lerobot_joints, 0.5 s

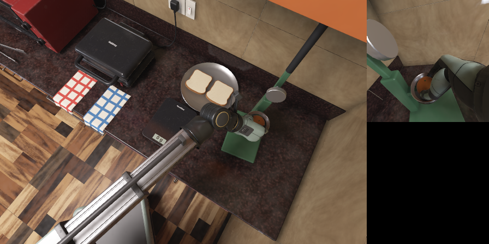R joints 61 91 170 170 -42 -56 113, 388 -831 181, 36 -55 -75, -84 -54 0, 27, tips 15 17 124, 14 73 125, 6 45 63, -10 43 55. Torso joints 647. Camera 211 -507 901, 32 -8 -95, -23 -97 0
{"j1.pos": 61.4, "j2.pos": 91.3, "j3.pos": 169.6, "j4.pos": 169.6, "j5.pos": -42.4, "j6.pos": -56.4, "j7.pos": 113.1, "grip.pos": 28, "thumb_x.pos": 14.6, "thumb_y.pos": 17.1, "thumb_z.pos": 124.4, "index_x.pos": 14.5, "index_y.pos": 72.9, "index_z.pos": 125.4, "middle_x.pos": 6.1, "middle_y.pos": 44.6, "middle_z.pos": 62.9, "ring_x.pos": -10.2, "ring_y.pos": 42.9, "ring_z.pos": 55.4, "t1.pos": 647.2}

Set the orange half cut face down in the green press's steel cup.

{"j1.pos": 61.5, "j2.pos": 94.0, "j3.pos": 165.5, "j4.pos": 165.5, "j5.pos": -41.3, "j6.pos": -58.4, "j7.pos": 111.0, "grip.pos": 33, "thumb_x.pos": 14.9, "thumb_y.pos": 14.9, "thumb_z.pos": 124.4, "index_x.pos": 14.5, "index_y.pos": 77.3, "index_z.pos": 125.4, "middle_x.pos": 6.1, "middle_y.pos": 44.6, "middle_z.pos": 69.1, "ring_x.pos": -10.2, "ring_y.pos": 41.9, "ring_z.pos": 60.6, "t1.pos": 647.2}
